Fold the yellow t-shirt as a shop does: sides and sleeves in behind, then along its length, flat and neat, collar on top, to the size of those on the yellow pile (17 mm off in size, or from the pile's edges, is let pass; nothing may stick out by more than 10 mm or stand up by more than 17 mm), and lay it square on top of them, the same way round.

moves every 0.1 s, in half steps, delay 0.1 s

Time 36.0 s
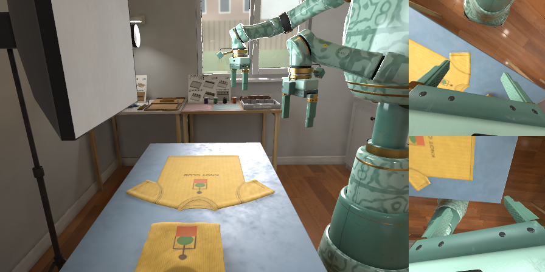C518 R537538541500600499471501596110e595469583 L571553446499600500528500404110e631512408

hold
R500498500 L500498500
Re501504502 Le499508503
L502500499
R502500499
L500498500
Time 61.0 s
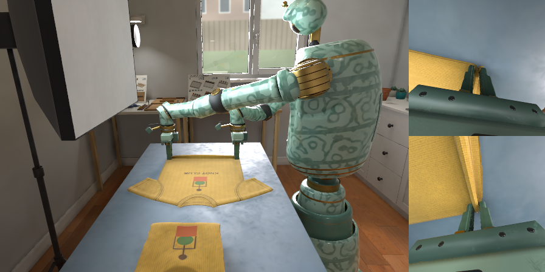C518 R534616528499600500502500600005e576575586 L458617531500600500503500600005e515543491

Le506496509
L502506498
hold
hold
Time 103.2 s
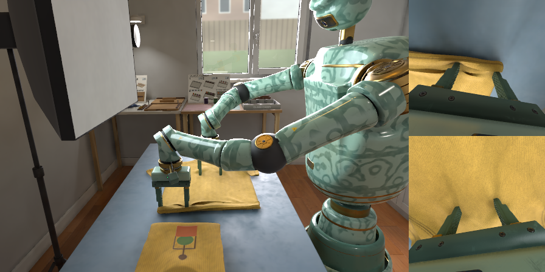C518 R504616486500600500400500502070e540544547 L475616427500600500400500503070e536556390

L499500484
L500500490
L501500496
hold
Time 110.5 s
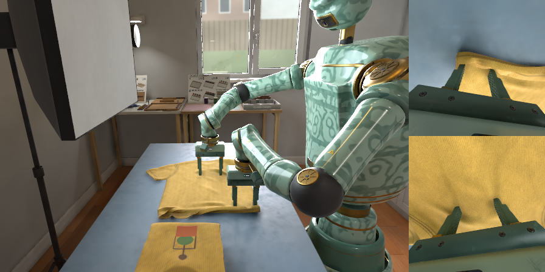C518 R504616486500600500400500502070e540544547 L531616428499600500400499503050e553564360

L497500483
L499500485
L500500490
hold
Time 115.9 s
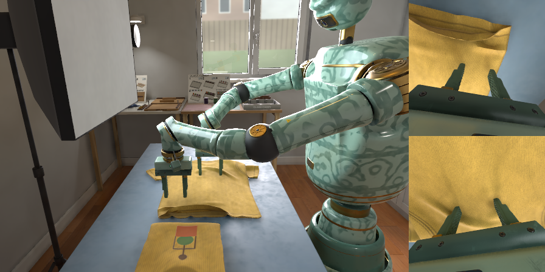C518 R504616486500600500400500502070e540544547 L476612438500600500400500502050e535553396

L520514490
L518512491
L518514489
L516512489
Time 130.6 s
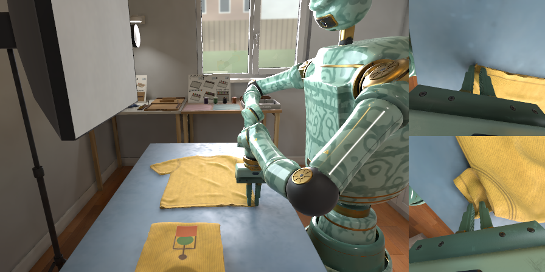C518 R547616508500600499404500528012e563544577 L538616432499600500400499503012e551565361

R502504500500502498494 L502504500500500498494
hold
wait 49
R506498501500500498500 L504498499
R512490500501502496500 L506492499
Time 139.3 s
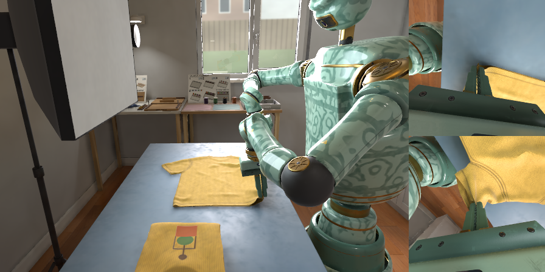C518 R559595510528596499408527529002e562531580 L544608431516599499401516502004e547558360

R461472503495484493500 L487488502500500488500
R457474502495484493500 L485490501500500488500
R455476502495484493500 L485492501500500488500
R453482501495486493500 L486494499500500488500
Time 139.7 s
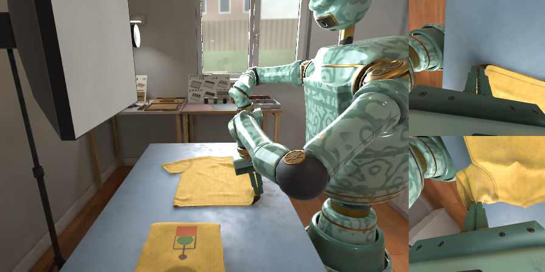C518 R550589511534594499407533517002e559528577 L541606431525597499403525502004e545556362

R451486501494486491500 L484492501500500488500
R451492501493484493500 L484494501500500488500
R453494501495486495500 L485496501500500490500
R469496500497492495500 L492498500499500494500
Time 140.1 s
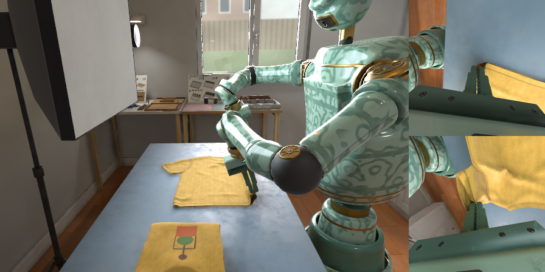C518 R540587511540592499408540505002e554528573 L538604431534594499406534502004e543554364

hold
hold
hold
hold
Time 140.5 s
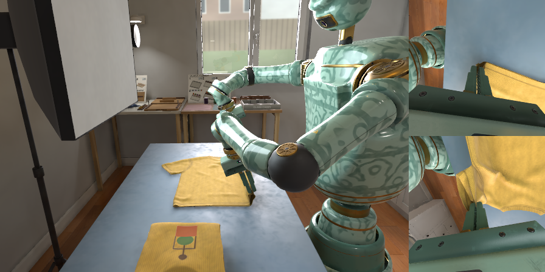C518 R537586511541591499409541503002e553528572 L537604431536593499407536502004e543554364

hold
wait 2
R479500502496492497500 L492500499501500494500
R457502502495484495500 L486500499502500488500
R449508502493484493500 L482500501501500486500
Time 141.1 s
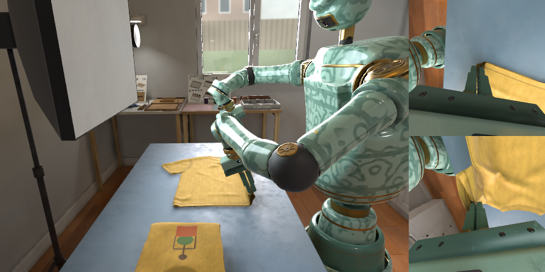C518 R536586511542591499409542500002e553528571 L536604431537593499407537502004e543554365

R449512500493484493500 L484502501500500488500
R453516501493486493500 L485504501500500488500
R455520502493486495500 L485504501500500488500
R457524502491486494500 L486506499498500487500
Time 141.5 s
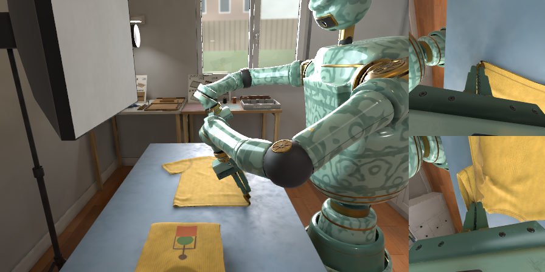C518 R525589511547588499413547488002e547530565 L533605431546589499411546502004e541553368

R461526501491484492500 L486506499498500489500
R463530501493484493500 L488508500500500490500
R465532500493486495500 L490508500500500488500
R471536501491486494500 L492510500500500488500
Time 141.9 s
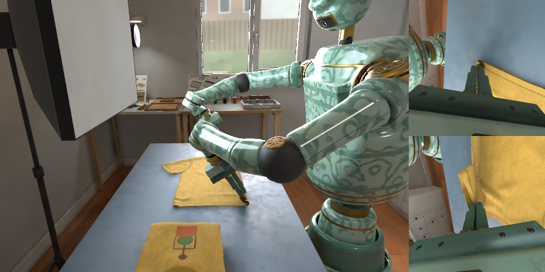C518 R515595511553585499418551474002e541536554 L529607431555584499416555502004e539553373

R475538501491486494500 L492510500500500490500
R480540500491486492500 L496512501500500488500
R486542499491486492500 L496512499500500488500
R490542500491488494500 L498512500500500488500
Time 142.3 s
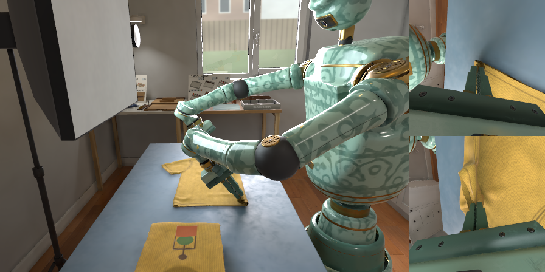C518 R509604511558581499425554462002e539542545 L527609432562578499422562502004e538554377

R496540501491488494500 L498510500500500490500
R500524500 L500506502499500494500
R500508500498496500500
hold
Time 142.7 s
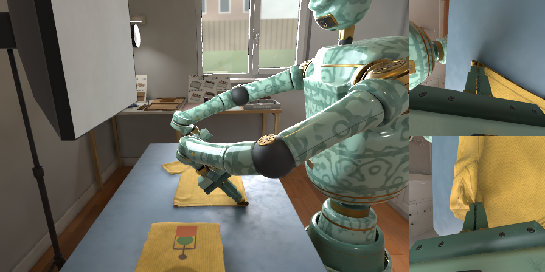C518 R508610511561579499429554455002e538547540 L527611432567574499426567502004e537554380

hold
hold
hold
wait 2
R504476501506506503500 L502492498499500506500
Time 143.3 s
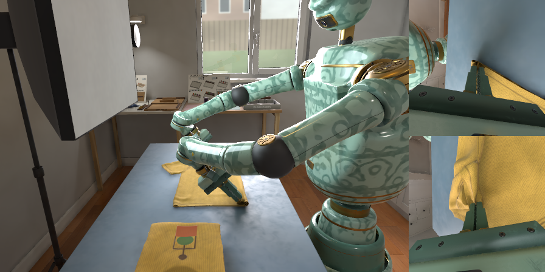C518 R508610512561579499429554454002e538546540 L527611432567574498426567502004e537554380

R508452500509514506500 L504484499500500512500
R516440499511516506500 L506480499501500515500e507500473
R522440500511516506500 L508482500501500515500
R527444499511516506500 L511484498499500514500
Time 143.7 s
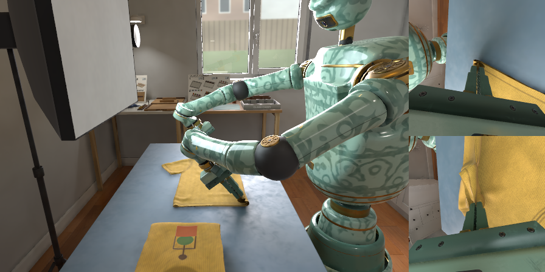C518 R511600512557582499422553466002e540539550 L528608432560580499420560502004e538554375

R531446498511516506500 L512482500499500514500
R539452499511516506500 L514484501500500512500
R545456500509516508500 L515488499500500512500
R549462499509518508500 L518490499499500514500
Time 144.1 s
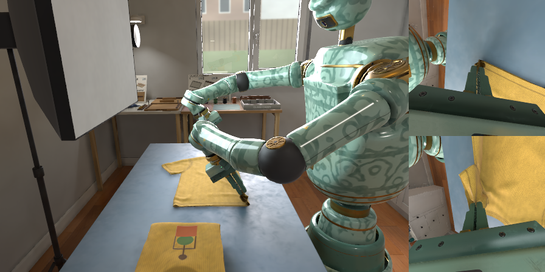C518 R517591511553585499417551478002e542533557 L530605432552585499415552502004e539553371

R553466498509518506500 L521492498501500515500
R555472498509516506500 L521492498502500513500
R557478499509516506500 L519494497500500512500
R561486499509518506500 L520498500499500514500
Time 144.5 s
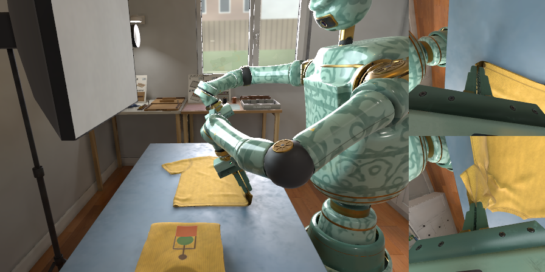C518 R530584511547588499412546493002e549526568 L535603431542591499409542502004e542553366

R564492498509518508500 L522500500499500514500
R564500498509518508500 L522502500499500514500
R564506498509518508500 L523504498499500514500
R561512499507516505500 L521506498499500514500
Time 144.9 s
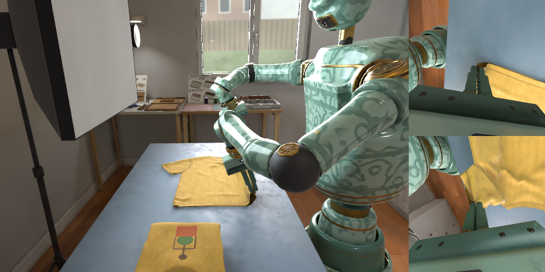C518 R542583511542591499409542506002e554525573 L539604431533594499406533502004e543554364

R561518499507516507500 L521508498499500514500
R557524499507518507500 L521510498499500514500
R555530498507518507500 L519512497500502512500
R551536500507518507500 L516514499500500512500e515520495
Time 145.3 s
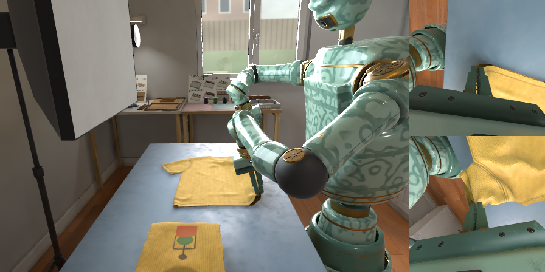C518 R556589511536593499409535522002e560527578 L543606431522598499402522502004e546556361

R547542501507518507500 L516514499499500514500
R539546499507518507500 L515516499499500514500
R535548498507518507500 L513516498501500515500
R529552499505518507500 L510518500501500515500
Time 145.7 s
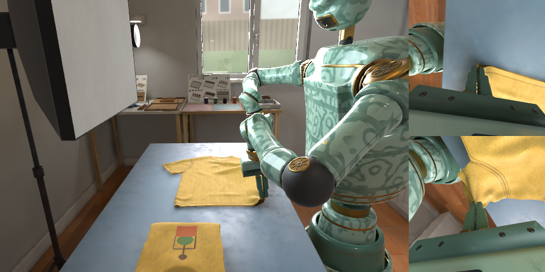C518 R563598511531595500411530534002e562531580 L546609431513599499401513502004e548559360

R522554500504518509500 L508518500499500514500
R516556501506518509500 L506518499499500514500
R510554500504516509500 L504516499499502514500
R506534499503510505500 L502510498
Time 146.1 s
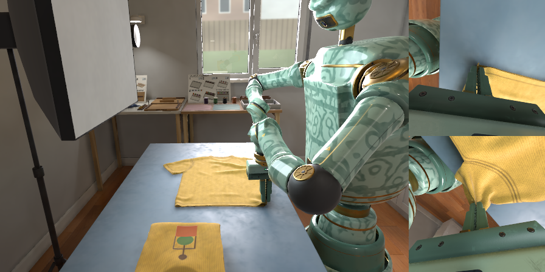C518 R568610511526597500414523546002e565538580 L547613431503600500400503502004e551563359

R502512500
L500500500
hold
hold
hold
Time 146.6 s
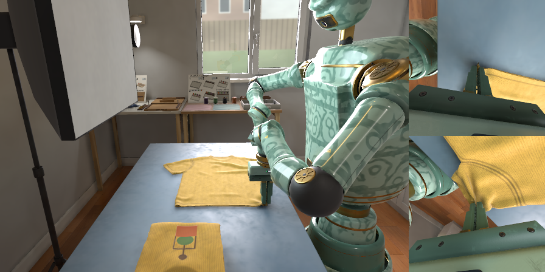C518 R568613510525597500416522549002e565541580 L548614431500600500400500503004e552564359

hold
R502498500500500500540 L502500500500498502528
R502498500500500500540
R502498500500500502537 L502500500502500500500
R502498500 L502500500
R502498500
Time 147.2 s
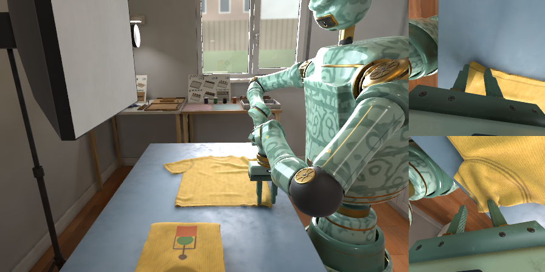C518 R568612511524597500415521549044e565540580 L548614431500600500400500502032e553564359

R502496502 L504500499
R504492501500500498500 L508496500
R507488497501500496500 L513492498
R507486497499500496500 L515488497
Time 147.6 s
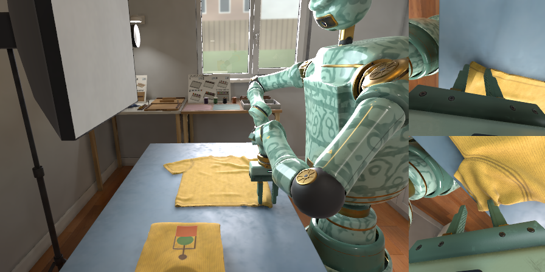C518 R569611511525597500416522549044e565540580 L549613431500600500400500502032e553564358

R504484499499500496500 L513486496
R494474501500496500500 L505476497
R481466504499492506500 L495466495
R472460507498492510500 L489462492
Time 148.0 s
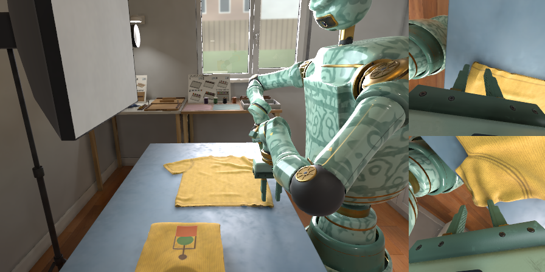C518 R568607511526597500415523547044e565537581 L551609430500600500400500502032e551560357

R472460509498492510500 L489460492
R472460507498490510500 L489460492
R468464506499488508500 L485462493e491476494
R448476508499482508500 L469476494
